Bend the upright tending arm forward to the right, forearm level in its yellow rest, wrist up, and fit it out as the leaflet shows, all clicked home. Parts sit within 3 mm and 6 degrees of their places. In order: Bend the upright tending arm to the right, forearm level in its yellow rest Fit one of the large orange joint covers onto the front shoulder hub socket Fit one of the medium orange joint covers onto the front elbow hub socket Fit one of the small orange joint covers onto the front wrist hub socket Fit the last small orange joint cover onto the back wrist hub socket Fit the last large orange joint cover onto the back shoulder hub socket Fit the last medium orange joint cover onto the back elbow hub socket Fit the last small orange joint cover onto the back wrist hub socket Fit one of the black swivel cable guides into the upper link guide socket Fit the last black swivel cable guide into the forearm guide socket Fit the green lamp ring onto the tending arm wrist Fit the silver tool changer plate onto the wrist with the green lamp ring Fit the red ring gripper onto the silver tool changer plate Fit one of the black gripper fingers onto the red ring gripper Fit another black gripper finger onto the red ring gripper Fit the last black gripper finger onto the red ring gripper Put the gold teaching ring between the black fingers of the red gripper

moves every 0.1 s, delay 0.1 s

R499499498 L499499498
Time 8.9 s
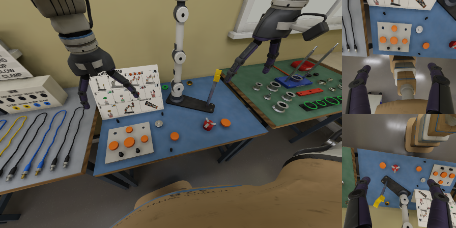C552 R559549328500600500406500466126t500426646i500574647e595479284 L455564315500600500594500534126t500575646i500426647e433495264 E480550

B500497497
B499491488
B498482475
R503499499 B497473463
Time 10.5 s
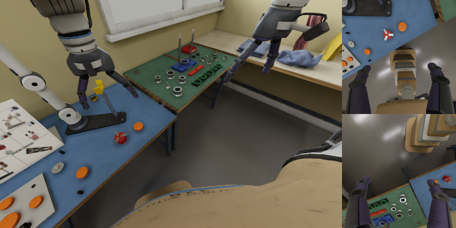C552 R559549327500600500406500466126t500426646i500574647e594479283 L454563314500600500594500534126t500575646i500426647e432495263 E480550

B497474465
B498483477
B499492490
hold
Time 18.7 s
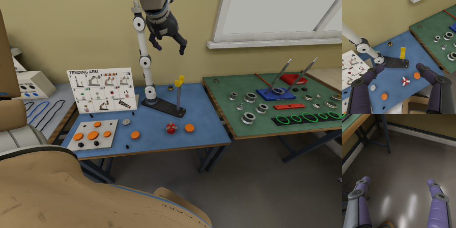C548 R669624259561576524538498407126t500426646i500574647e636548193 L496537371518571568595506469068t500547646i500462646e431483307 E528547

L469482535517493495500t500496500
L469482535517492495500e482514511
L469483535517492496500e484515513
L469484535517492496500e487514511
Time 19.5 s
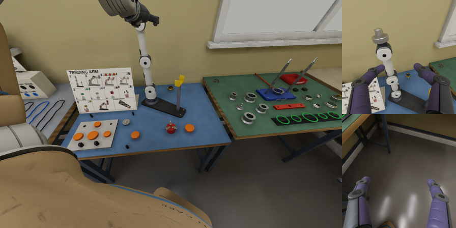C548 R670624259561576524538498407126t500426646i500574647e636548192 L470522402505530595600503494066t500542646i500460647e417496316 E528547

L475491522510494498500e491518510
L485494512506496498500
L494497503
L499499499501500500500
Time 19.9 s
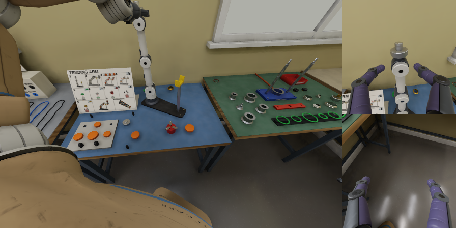C548 R670624259561576524538498407126t500426646i500574647e636548192 L462519410497518598600500503066t500542646i500460647e414501318 E528547

hold
hold
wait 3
L499498498
hold
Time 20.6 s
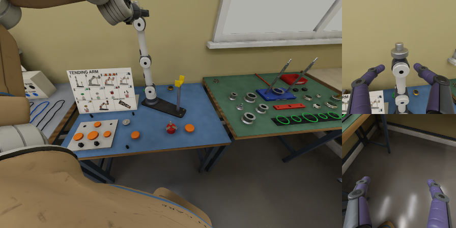C548 R670624259561576524538498407126t500426646i500574647e636548192 L462519410497517598600500503066t500542646i500460647e414501318 E528547

hold
hold
L500500509t500495500i500505500
L500500520
L500501525t500495500i500505500e507510509
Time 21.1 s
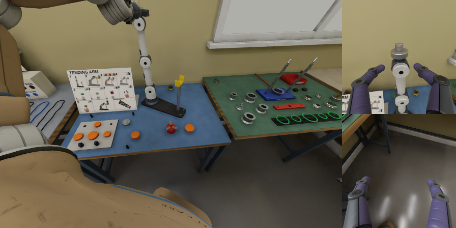C548 R670624259561576524538498407126t500426646i500574647e636548193 L462519413497518598600500503062t500540646i500461647e415502319 E528547

L500501524t500495500i500505500e507513511
L499501519t500495500i500505500
L499501513501501500500t500496499i500506499
L499500506t500490498i500516497
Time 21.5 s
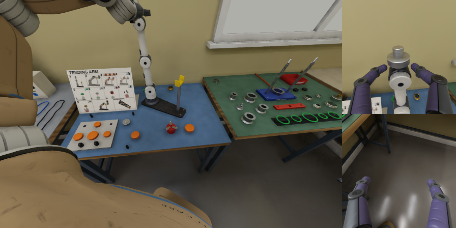C549 R670624259561576524538498407126t500426646i500574647e636548192 L462520423497518598600500503050t500534646i500467647e417505322 E528547

Lt500496499i500505499
L499498499t500501501i500498501
Li500492501
Lt500497501i500503501
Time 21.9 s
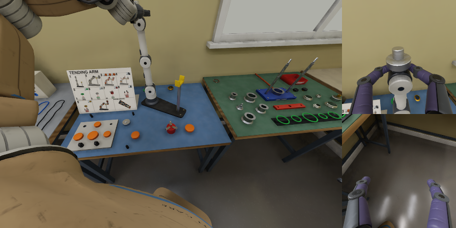C548 R670624259561576524538498407126t500426646i500574647e636548192 L462520424498517598600500502041t500530646i500472646e417506322 E528547

Li500504500
hold
Lt500494500i500505500
Lt500495500
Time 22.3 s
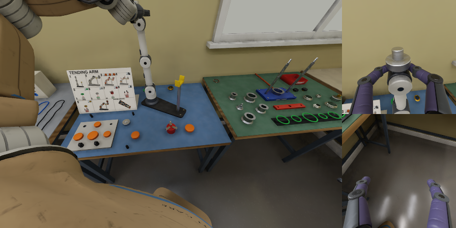C548 R670624259561576524538498407126t500426646i500574647e636548192 L462520424498517598600500502035t500526646i500474646e417506322 E528547

Lt500495500i500500501
Lt500496499i500506499
Lt500487495i500520493
Lt500479491i500532486
Lt500476489i500535483
L499499499500500501500t500482493i500528489
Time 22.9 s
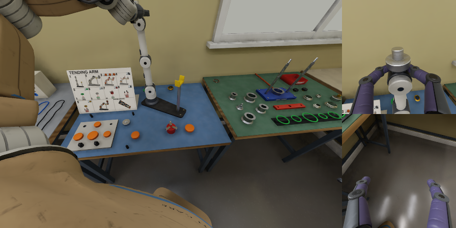C549 R670624259561576524538498407126t500426646i500574647e636548192 L462520424498517598600500502028t500521646i500477646e417506322 E528547

L504499499499500505500t500489496i500518494
L508499499499500510500t500490497i500517495
L513499500499500513500t500489496i500520493
L517499500499501513500t500488496i500526491
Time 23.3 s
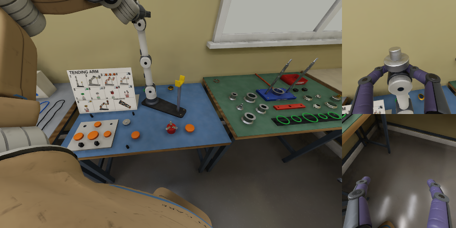C548 R670624259561576524538498407126t500426646i500574647e637548193 L464521425495518598599512503029t500519645i500473647e423504323 E528547

L520499500499501512500t500488496i500532488
L522499501499501511500t500487495i500535486
L524500501499501508500t500485494i500537485
L525501501t500483493i500540483
